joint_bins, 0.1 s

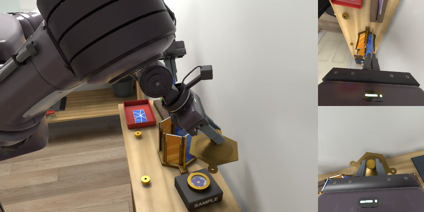R joints 145 45 -137 134 -73 -20 -167, 493 -270 1069, 64 -28 -71, -41 -91 0, 27. L joints 101 33 -91 79 -70 37 45, 549 38 1071, -11 -59 -80, 98 -19 0, 2. Torso joints 724. Base. Camera 148 -655 1449, 38 76 -52, 89 -45 -1

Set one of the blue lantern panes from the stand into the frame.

128 128 128 128 128 128 128 0 132 125 133 133 126 128 137 0 128 128 128 128
